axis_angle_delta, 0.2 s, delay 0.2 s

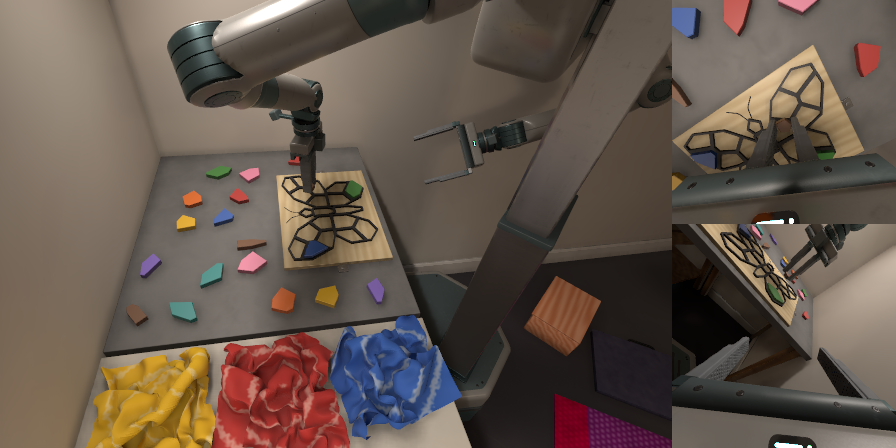R 233 -86 57, 74 54 -41, 65 -39 66, 128. L 417 234 50, -4 -2 -100, 41 -91 1, 28. Base. Camera -126 853 691, 42 -59 -69, -78 -62 5

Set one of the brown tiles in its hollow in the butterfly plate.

right position: 0.0 0.0 0.0; rotation: -0.86 -0.46 -0.20 0.1
left position: -3.2 5.2 -0.6; rotation: 0.01 0.01 -1.00 38.2; gripper: 2.2
base: 0.0 0.0 0.0
